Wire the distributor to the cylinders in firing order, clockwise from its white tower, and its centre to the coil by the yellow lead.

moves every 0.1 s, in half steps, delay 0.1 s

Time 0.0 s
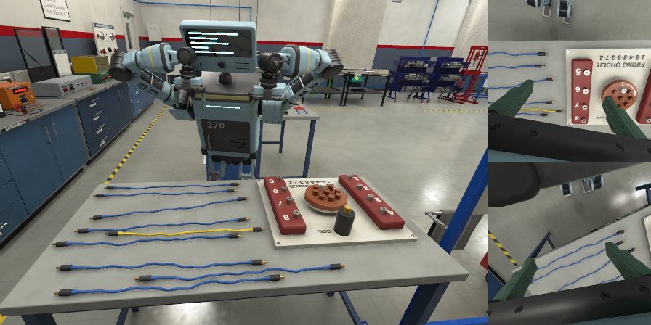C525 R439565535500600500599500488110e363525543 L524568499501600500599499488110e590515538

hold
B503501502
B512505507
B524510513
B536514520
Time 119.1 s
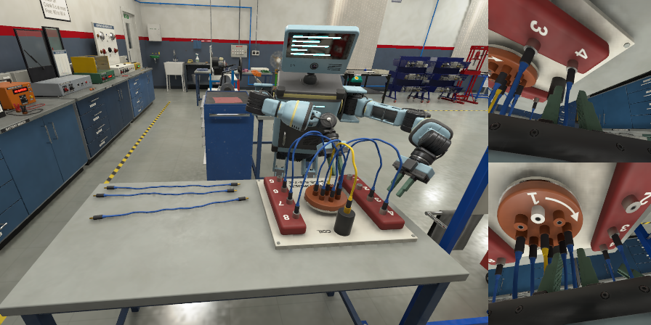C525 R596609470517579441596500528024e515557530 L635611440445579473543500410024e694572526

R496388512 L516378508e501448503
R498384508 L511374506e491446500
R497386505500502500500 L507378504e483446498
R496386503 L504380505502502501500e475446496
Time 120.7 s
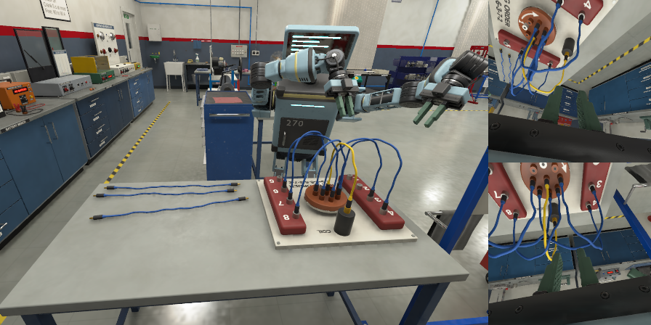C525 R594553474517579441596500527024e518529538 L638551442444579474543500410024e681542524

B519483488
B524479485
B528475482
B532471479
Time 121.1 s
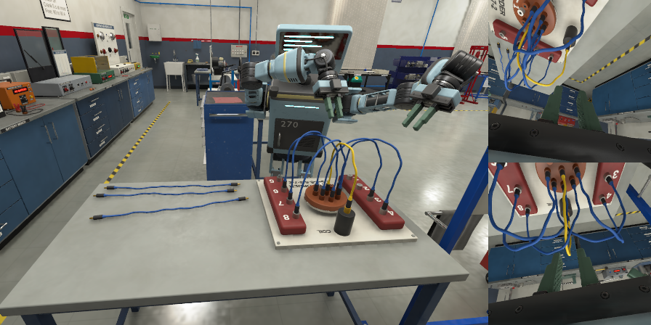C525 R580553465514579440597500524024e507529534 L622551432443579476539500408024e670542515

B535467477
B538465475
B540463474
B541462473
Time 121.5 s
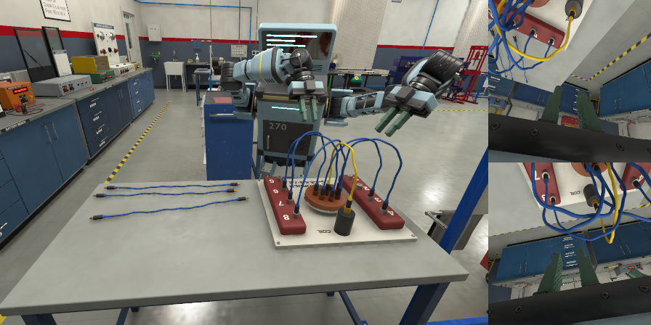C525 R553553453510579439599500517024e487529527 L593551417442579480532500405024e648542497

B541462473
B541462472
B541462473
B539464474
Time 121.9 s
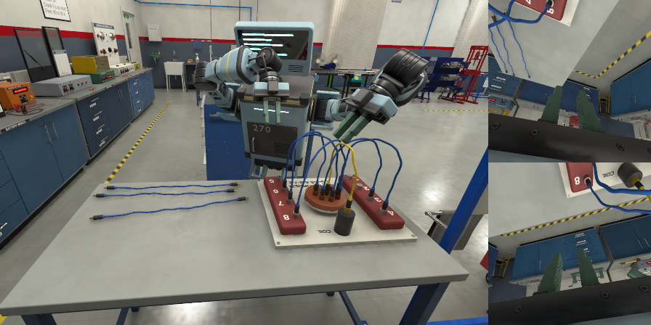C525 R520553441505579439600500508024e461529520 L557551401440579485524500403024e619542477

B537466476
B534469478
B530472480
B526476482
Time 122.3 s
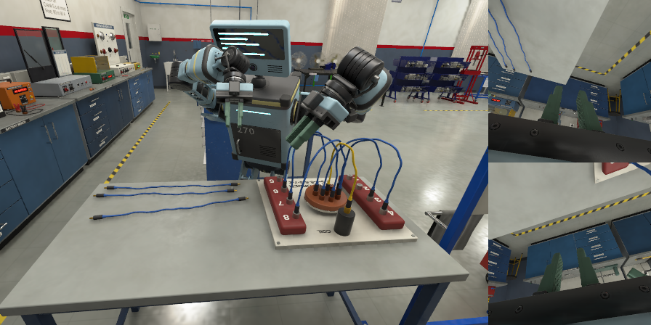C525 R492553432501579439600500501024e437529516 L526551391440579489518500402024e591542461

B522480485
B517485489
B512490493
R505498503 B506495496
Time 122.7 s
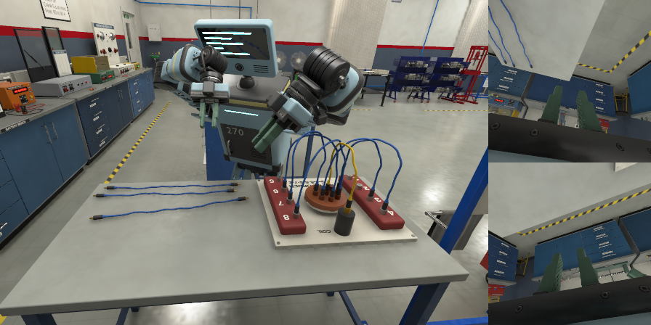C525 R475553429499579439600500497024e422529514 L507551385439579492514500401024e574542452

hold
hold
hold
hold
